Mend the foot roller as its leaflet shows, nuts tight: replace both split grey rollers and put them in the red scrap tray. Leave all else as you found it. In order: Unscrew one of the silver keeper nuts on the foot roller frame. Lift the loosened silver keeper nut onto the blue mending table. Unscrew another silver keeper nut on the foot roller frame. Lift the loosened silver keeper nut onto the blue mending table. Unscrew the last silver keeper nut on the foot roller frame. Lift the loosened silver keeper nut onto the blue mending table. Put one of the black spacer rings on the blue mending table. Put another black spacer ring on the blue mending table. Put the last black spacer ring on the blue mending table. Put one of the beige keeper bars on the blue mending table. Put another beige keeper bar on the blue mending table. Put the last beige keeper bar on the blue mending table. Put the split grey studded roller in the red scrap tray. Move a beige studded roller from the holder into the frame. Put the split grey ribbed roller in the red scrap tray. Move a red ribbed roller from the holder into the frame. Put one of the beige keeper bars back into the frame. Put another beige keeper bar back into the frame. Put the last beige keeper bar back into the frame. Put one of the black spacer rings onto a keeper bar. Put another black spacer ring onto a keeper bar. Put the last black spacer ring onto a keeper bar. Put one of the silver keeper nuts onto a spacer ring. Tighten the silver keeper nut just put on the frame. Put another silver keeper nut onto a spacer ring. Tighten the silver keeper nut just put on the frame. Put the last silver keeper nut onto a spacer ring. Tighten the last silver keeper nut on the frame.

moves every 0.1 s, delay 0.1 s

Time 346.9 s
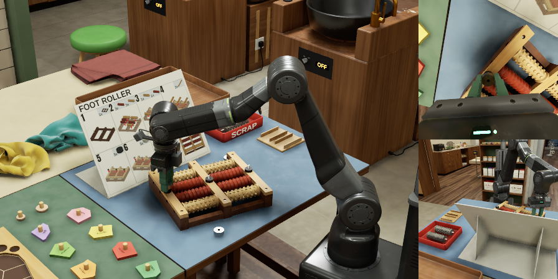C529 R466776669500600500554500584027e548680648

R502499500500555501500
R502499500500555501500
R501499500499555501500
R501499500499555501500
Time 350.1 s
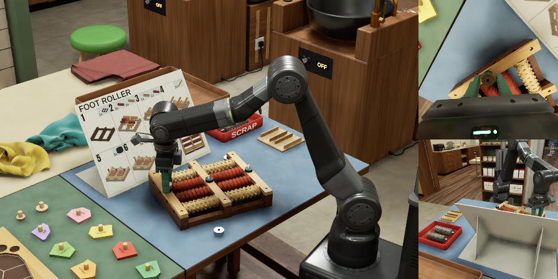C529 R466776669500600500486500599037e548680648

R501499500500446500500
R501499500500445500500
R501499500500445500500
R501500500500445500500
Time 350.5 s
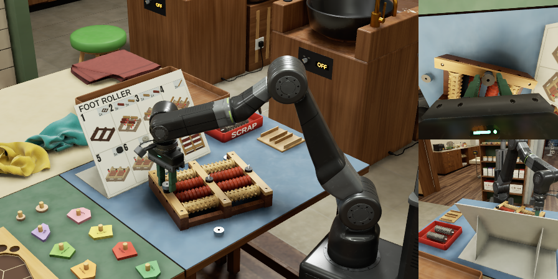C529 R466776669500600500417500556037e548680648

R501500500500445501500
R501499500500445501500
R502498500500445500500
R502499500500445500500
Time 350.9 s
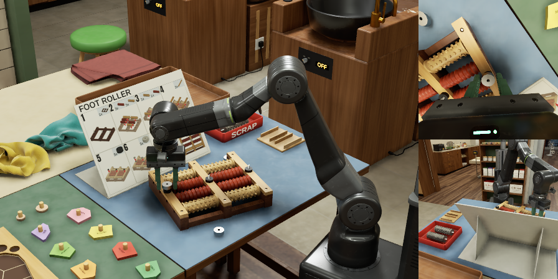C529 R466776669500600500403500475037e548680648

R501499500500445500500
R501499500500449501480
R501499500500469501500
R501499501500489500500
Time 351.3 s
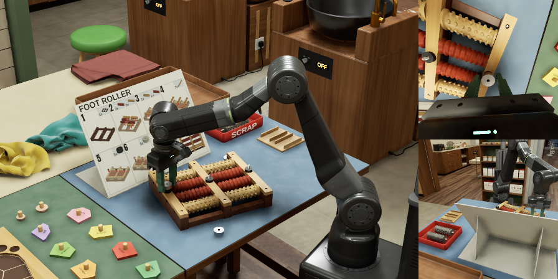C529 R466776669500600500441500419027e548680648

hold
hold
hold
R501499501500524500500
R501499501500548500500
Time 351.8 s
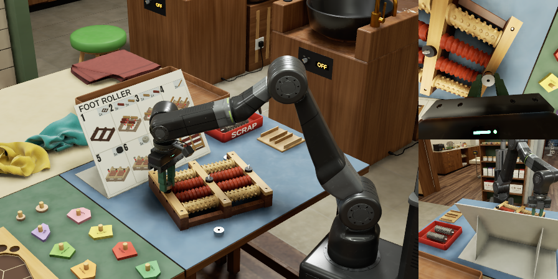C529 R466776669500600500439500421027e548680648

R501499501500555500500
R501499501500556500500
R501499501500556500500
R501499501500556500500
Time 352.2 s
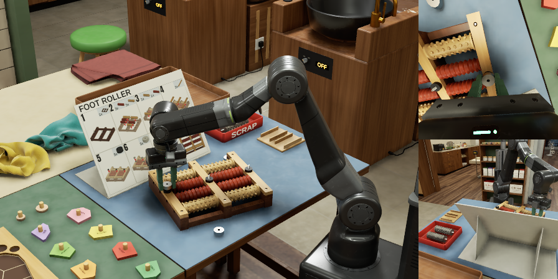C529 R466776669499600500400499492027e548680648

R501499501500556500500
R501499501500556500500
R502499501500556500500
R502499501499556500500
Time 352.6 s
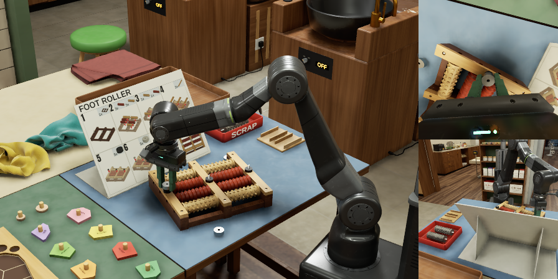C529 R466776669499600500427499569027e548680648

R502499501499556500500
R502499501499556500500
R502499500499556500500
R502499500499556500500
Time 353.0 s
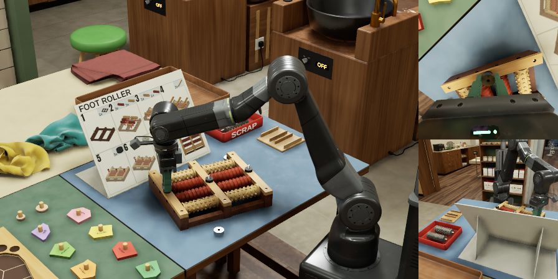C529 R466776669500600500503500600027e548680648

R501499500499556500500
R501499500499557500500
R501499501499556501500
R501499501499555501500
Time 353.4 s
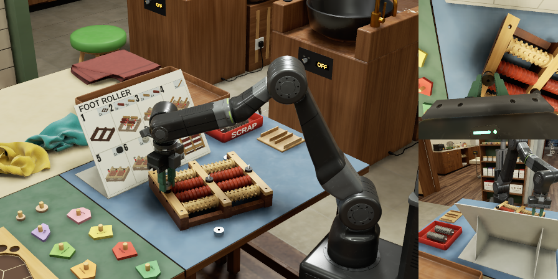C529 R466776669500600500578500563027e548680648

R501499500500555501500
R501499500500555501500
R501499500500555501500
R501499500500555501500
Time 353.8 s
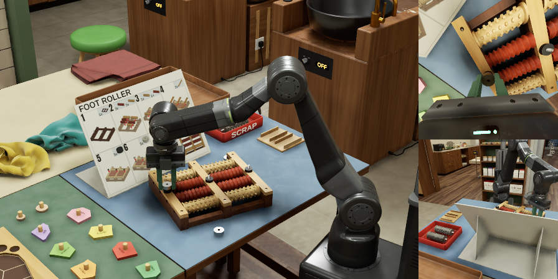C529 R466776669500600500599500484027e548680648

R501499501500555501500
R501499501500555501500
R501499500500555501500
R501499500500551501510
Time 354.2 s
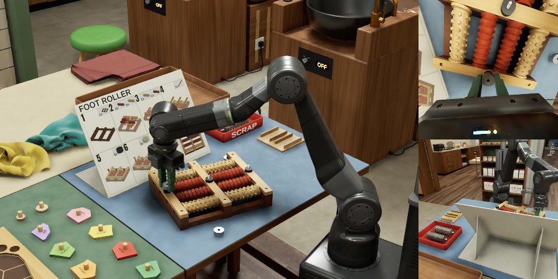C529 R466776669500600500553500415027e548680648

R501499500500531501500
R501499500500511501500
hold
hold
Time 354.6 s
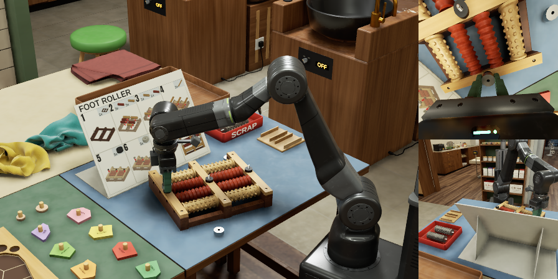C529 R466776669500600500517500401037e548680648

hold
R501499500500496500500
R501499500500478500500
R502499500500459500500
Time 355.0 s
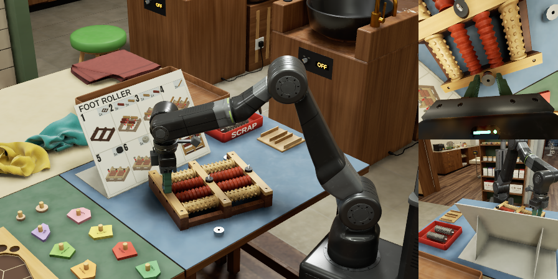C529 R466776669500600500519500402037e548680648

R502499501500451500500
R501499501500449500500
R501499500500449500500
R501499500500449500500
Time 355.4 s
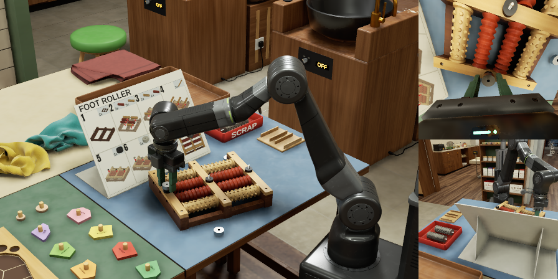C529 R466776669500600500584500445037e548680648

R501499500500449501500
R501500500500449501500
R502499500500449500500
R501499500500449500500
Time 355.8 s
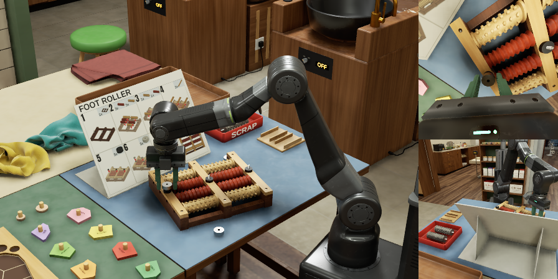C529 R466776669500600500598501520037e548680648

R501499500500449500500
R501499500501449500500
R501499500500449500500
R502499500500449500500
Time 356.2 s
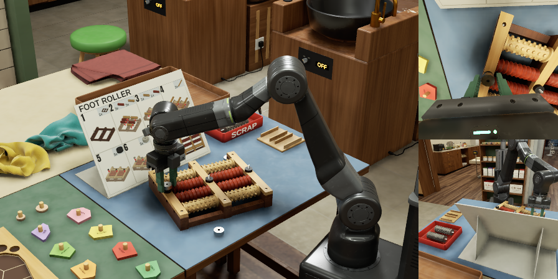C529 R466776669500600500555500584037e548680648

R502499500500449500500
R501499500500453500480
R501499500500471500500
R501499500500490500500
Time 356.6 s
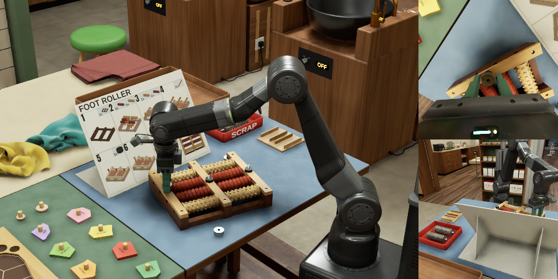C529 R466776669500600500487500599033e548680648

hold
R501499500500504501500
R501499500500524501500
R501499500500545500500
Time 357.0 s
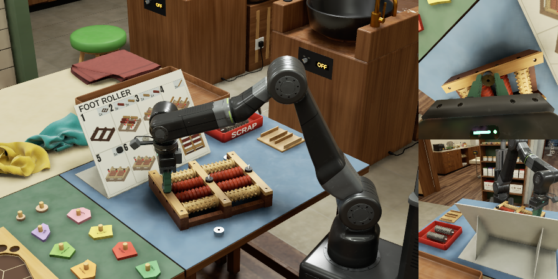C529 R466776669500600500490500600027e548680648

R501499500500554500500
R501499500500555500500
R501499501500555500500
R501499501500556500500
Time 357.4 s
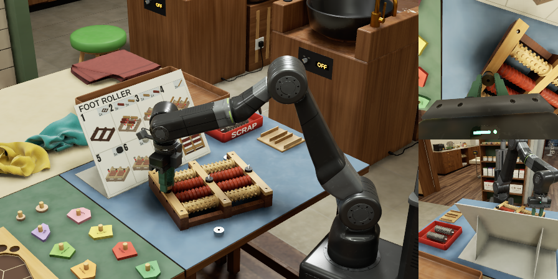C529 R466776669500600500566500576027e548680648

R501499501500556500500
R501499500500556500500
R501499500500556500500
R501499500500555500500
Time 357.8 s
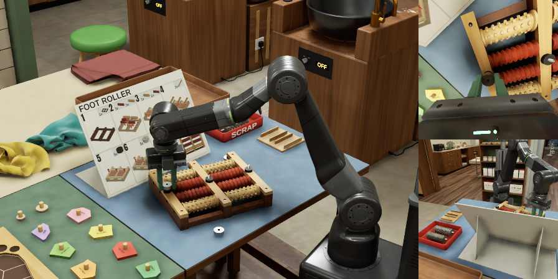C529 R466776669500600500600500499027e548680648

R501499501500555500500
R501499501500552500500
R501499501500533500500
hold
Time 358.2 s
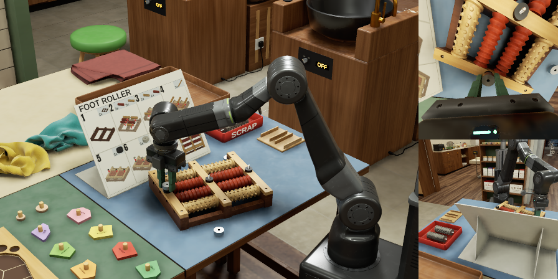C529 R466776669500600500575500434027e548680648

R501499500500503500500
hold
hold
R501499501500511500500
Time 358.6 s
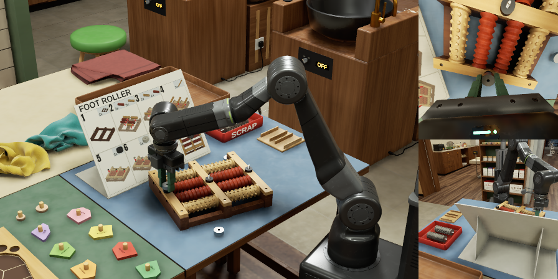C529 R466776669500600500569500427027e548680648

R501499501500519501500
R501499501500514501500
hold
R501499500500503500500
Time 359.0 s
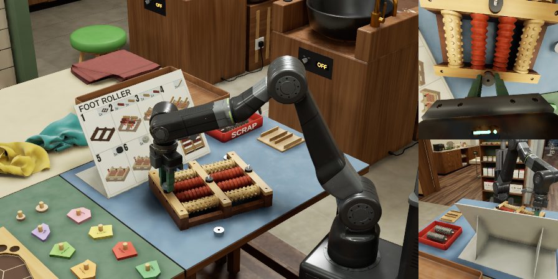C529 R466776669500600500556500417027e548680648

hold
R501499500500503500513
hold
hold
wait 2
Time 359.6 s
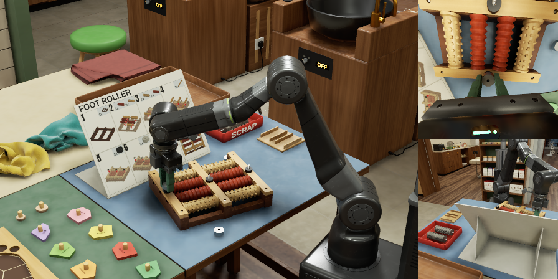C529 R466776669500600500556500417027e548680648

hold
hold
hold
hold
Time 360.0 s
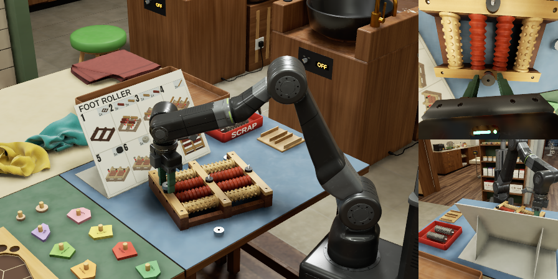C529 R466776669500600500554500416040e548680648

hold
R502494500
R502489500
R501484500
R503481499500496500500
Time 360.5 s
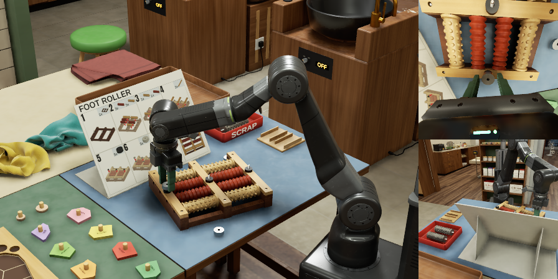C529 R466773669500600500554500416040e549679648

R511478492500478500500
R520478483500458500500
R528485476500447500500
R531493473500444500500
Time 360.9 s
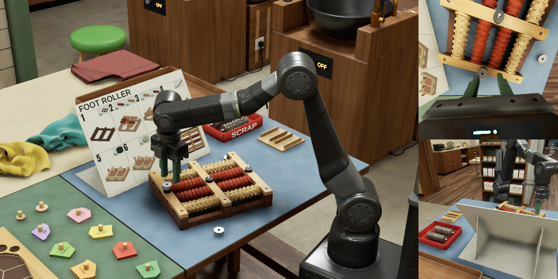C529 R472764663500600500585500447040e559674645

R533498472500443500500
R533502472500443500500
R532506472500443500500
R532510473500443499500
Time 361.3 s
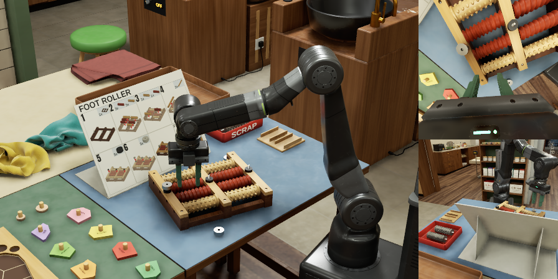C529 R486765651499600501595501531040e573669642

R531514474500443499500
R528519476499443500500
R525525479499443500500
R521530482500443500500
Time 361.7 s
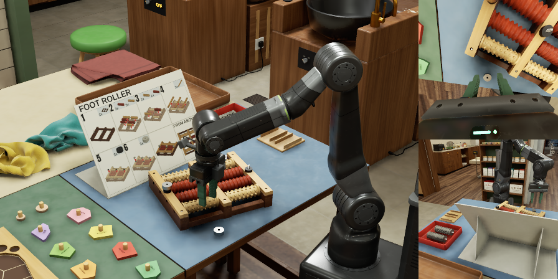C529 R497771641499600500546500589040e579668640

R514532488501445499500
R507529494500451499500
R503518498499471500500
R502506500500490500500
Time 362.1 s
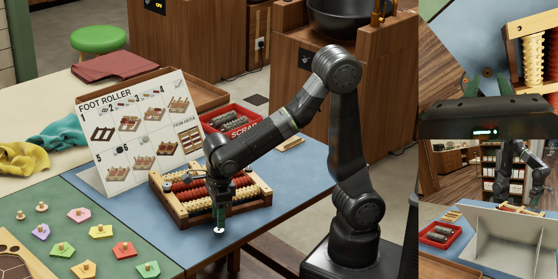C529 R504785635500600500461500592040e576669638

hold
hold
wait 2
R500499501
hold
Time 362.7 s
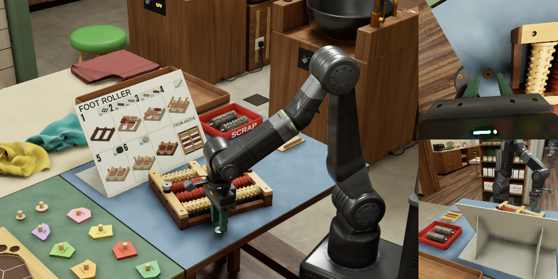C529 R504786635500600500458500591040e576669637

R500500501
hold
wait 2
R501502500500486500500
R501506500499474500500
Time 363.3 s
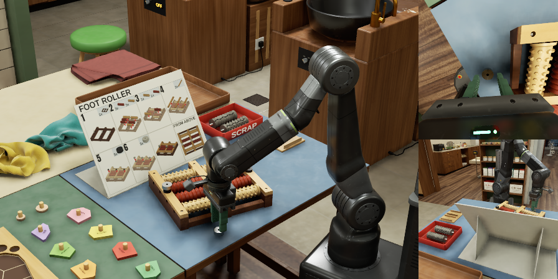C529 R504786635500600500455500589040e575669637

R501510500499481500500
R501513500
R500512500
R500508501501500501477
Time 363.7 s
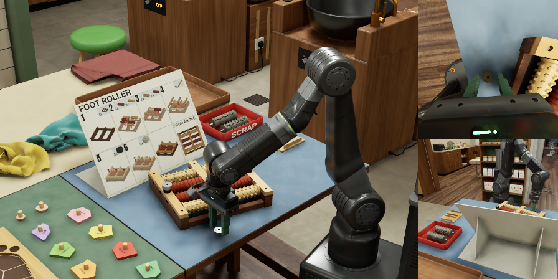C529 R504791635500600500436501577040e572670636

hold
R501501500500500500500
R501500500
hold
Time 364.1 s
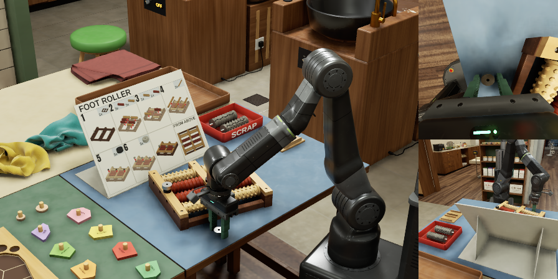C529 R504793635500600500436500577029e571670636

hold
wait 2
R501487501
R500473502500497500500
R499462507500482500500
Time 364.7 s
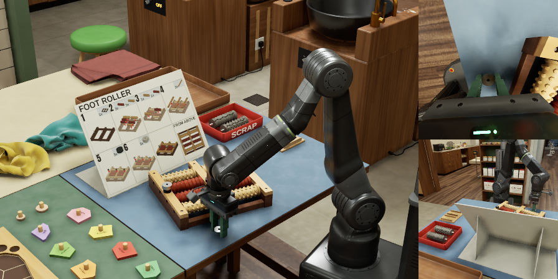C529 R504789635500600500436500577029e575669637

R498457515500466500500
R497460529500455500500
R495467542500450500500
R493477549500449500500
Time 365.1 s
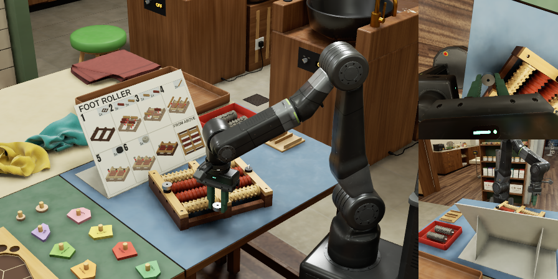C529 R503771644500600500405500532029e583667642

R493485552501450500500
R492492553501450500500
R492499555501448500500
R493507552501449501500
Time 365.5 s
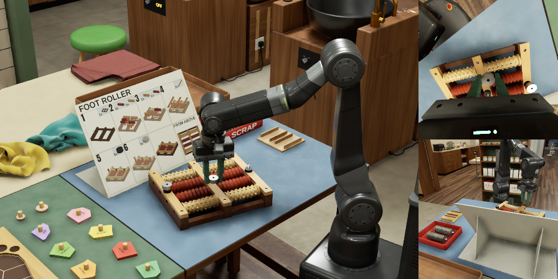C529 R499766667500600499410500456029e579668647

R495515541501453501500
R497516527501463500500
R498510513501481500500
R500503503
